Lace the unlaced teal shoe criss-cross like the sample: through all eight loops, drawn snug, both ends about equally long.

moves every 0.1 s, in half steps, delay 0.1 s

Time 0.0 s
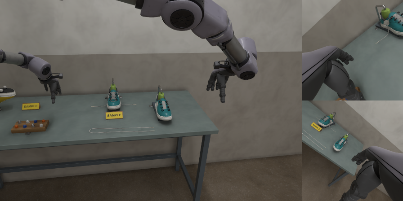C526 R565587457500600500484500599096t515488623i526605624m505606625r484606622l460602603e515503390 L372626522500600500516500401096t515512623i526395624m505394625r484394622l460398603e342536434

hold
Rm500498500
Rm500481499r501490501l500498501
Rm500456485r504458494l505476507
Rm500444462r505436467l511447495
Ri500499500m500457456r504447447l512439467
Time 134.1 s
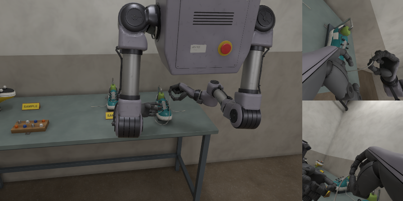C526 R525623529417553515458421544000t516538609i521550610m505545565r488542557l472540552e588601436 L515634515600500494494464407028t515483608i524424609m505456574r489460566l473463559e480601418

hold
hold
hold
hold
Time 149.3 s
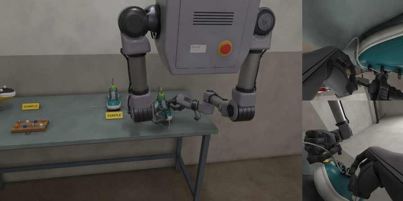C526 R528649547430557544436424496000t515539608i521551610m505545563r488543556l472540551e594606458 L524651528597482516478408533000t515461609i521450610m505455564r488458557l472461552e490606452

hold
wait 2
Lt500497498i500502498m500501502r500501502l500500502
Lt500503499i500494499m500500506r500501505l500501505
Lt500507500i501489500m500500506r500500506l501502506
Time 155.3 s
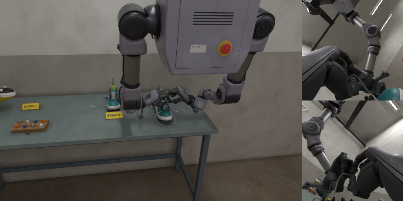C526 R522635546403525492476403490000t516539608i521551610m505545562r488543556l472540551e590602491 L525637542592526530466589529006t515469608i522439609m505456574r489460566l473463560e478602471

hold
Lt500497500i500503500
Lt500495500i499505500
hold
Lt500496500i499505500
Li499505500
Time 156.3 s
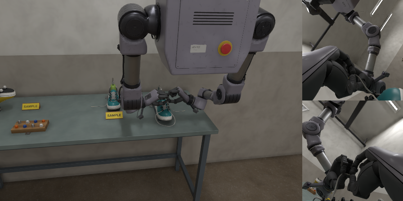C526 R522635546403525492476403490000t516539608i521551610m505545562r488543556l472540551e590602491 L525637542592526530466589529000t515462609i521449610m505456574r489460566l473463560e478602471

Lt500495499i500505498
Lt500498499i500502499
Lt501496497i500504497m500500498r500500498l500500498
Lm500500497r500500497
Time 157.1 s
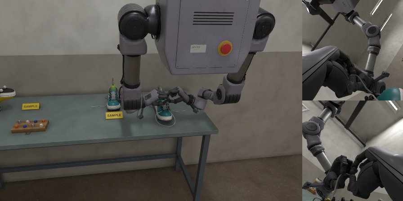C526 R522635546403525492476403490000t516539608i521551610m505545562r488543556l472540551e590602491 L525637542592526530466590529000t515461609i521451610m505456570r489460562l473463557e478602471

Rt501503499i500497498 Lr500499498l500499499
Rt500499500i500499500
Ri500501500 Ll500500499
Rt500499500
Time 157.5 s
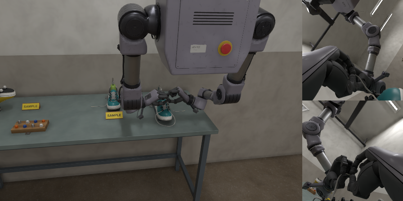C526 R522635546403525492476403490000t516538608i521551610m505545562r488543556l472540551e590602491 L525637542592526530466590529000t515461609i521451610m505456569r488459560l473462555e478602471

Rt500499500i500502500
Rt500497500i500504500m500499502r500499502l500499502
Rt500494500i501508500m500499505r500498504l500499503
Rt500493500i501509500m500499506r500498506l500499504
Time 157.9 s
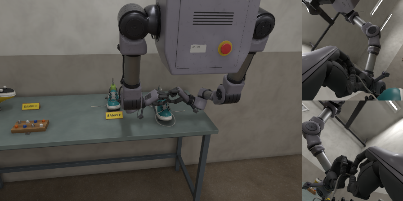C526 R522635546403525492476403490000t516535608i522555610m505544564r488542558l472539553e590602491 L525637542592526530466590529000t515461609i521451610m505456569r488459560l473462555e478602471

Rt500496500m500500506r500498506l500499505
Ri500503500m500500506r500499505l500499504
Rm500500505r500499504l500499504
hold
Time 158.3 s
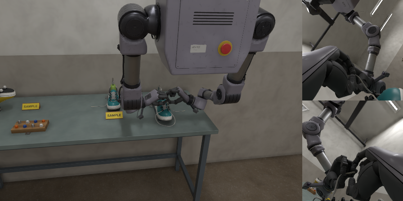C526 R522635546403525492476403490007t516531608i522562610m505544572r489540564l473538558e590602491 L525637542592526530466589529000t515461609i521451610m505456569r488459560l473462555e478602471

R502500501m500500502
R504498500
R515494500499502497500
R530488495497504492500
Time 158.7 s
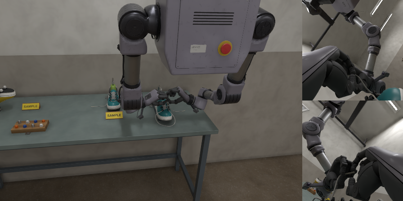C526 R523634546404526493475404491006t516531608i522562610m505544574r489540566l473538559e592602490 L525637542592526530466589529000t515461609i521451610m505456569r488459560l473462555e478602471

R537486489493506484500 L499504497494498504500
R526484482492510477500 L496506494482494512500
R514484475489512474500 L493508491474492518500
R509486471489512474500 L491510490472490517500m500500499
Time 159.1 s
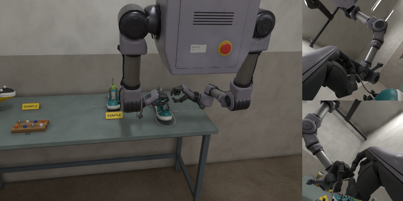C526 R529631543408540496460408499006t516531608i522562610m505544574r489540566l473538559e599605475 L524638541589536529458589517000t515461609i521451610m505456569r488459560l473462555e478604465

R507488466492512477500 L492510493472488517500
R500494455495508485500 L494508493471488519500
R495502457497504492500 L495508491471490519500
R495502479 L494510493472490517500l500499499
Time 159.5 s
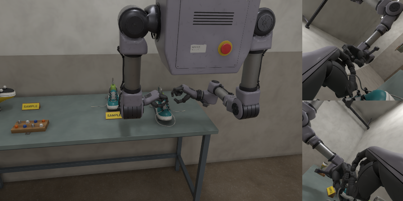C526 R530631534414551500449414506006t516531608i522562610m505544574r489540566l473538559e600606461 L522641539580553526446584495000t515461609i521451610m505456568r488459560l473462555e480606455

L493510495472488517500m500500499r500500499
L496510494471488519500t501495498
L496510494473490519500
L495510496474490518500i500504497
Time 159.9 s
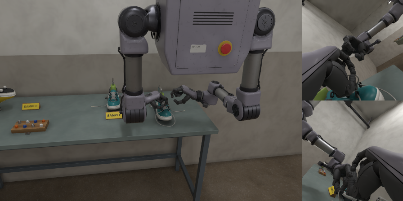C526 R530631534414551500449414506006t516531608i522562610m505544574r489540566l473538559e600606460 L521644537570568519437573473000t515460609i521451610m505456567r488459559l473461554e483606449

L493512497472490517500
L493514497471490519500l500500499
L494516498471490519500m500499499r500500499
L494520498471490519500
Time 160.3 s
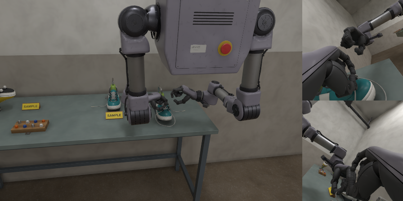C526 R530631534414551500449414506006t516531608i522562610m505544574r489540566l473538559e600606460 L519647536560580509431556455000t515460609i521450610m505456567r488459559l473461553e488606447

L494516498479492515500i500505497
L498506499490496509500m500500499r500499499
hold
L500500500500500500500t501495497
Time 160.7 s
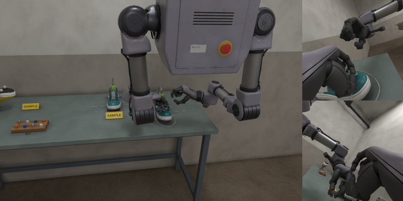C526 R530631534414551500449414506006t516531608i522562610m505544574r489540566l473538559e600606460 L518649536554584502429546447000t515460609i521450610m505456565r488458558l473461553e492606448

hold
Ll500500499
Lm500500499
hold
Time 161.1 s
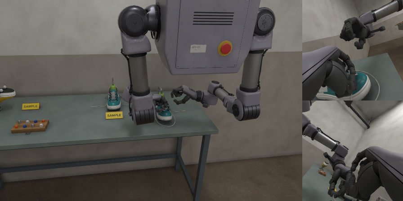C526 R530631534414551500449414506006t516531608i522562610m505544574r489540566l473538559e600606460 L518649536554584503429547447000t515460609i521451609m505456565r488458558l473461552e492606448

L500500500498498499500
R501494503500502494500 L499502502490496498500
R500490504500502489500 L500504504481492499500
R500488506501502487500 L500504506479490498500
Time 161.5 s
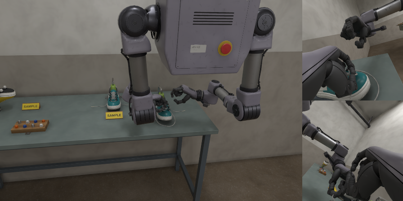C526 R530630534416554500446416506006t516531608i522562610m505544574r489540566l473538559e600606460 L518650536554584498431543441000t515460609i521451609m505456564r488458558l473461552e492606448

R499488508500502489500 L500504506481490499500
R500488506500504489500 L500504506
R500488506500504489500 L501504509
R500488506501502487500 L499502508506504502500
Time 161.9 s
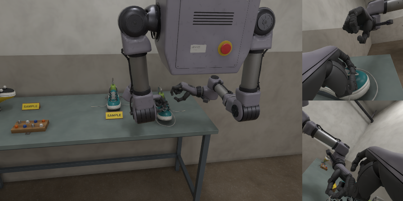C526 R530627536421561502439421508006t516531608i522562610m505544574r489540566l473538559e598606458 L518651537555583494434538435000t515460609i521451609m505456564r488458558l473461552e492605450

R499488508501502487500 L498502510512508503500
R499488508500504489500 L496502509514510503500
R500488506500504489500 L497502507514510503500
R500488506501502487500 L499502508514510501500
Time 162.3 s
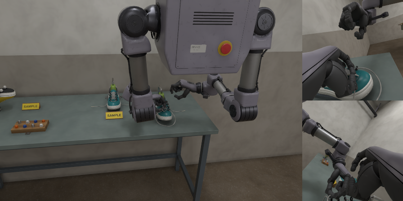C526 R530625537427568504433427509006t516531608i522562610m505544574r489540566l473538559e595606457 L517651539553585498430542443000t516460608i521451609m505456564r488458558l473461552e491605452

R502488507501502487500 L499502508515510500500
R502488507500502489500 L501502509518506498500
R500488506500504489500 L502502507520502499500
R500488506501504487500 L505502504523498501500
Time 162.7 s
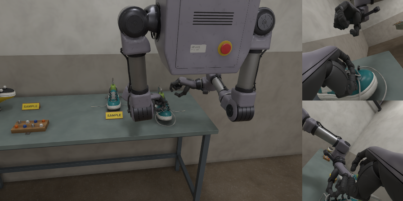C526 R530623539433574505427433510006t516531608i522562610m505544574r489540566l473538559e591606457 L517651541553584506427549452000t516460608i521451609m505456564r488458558l473461552e490606453

R500490504500502489500 L505500504523494502500t501495498i500504498
R500494504 Lm500500501l500500501
R501498503 L503502503504498500500r500500501
L501500503t501496498i500503498m500500502r500501501
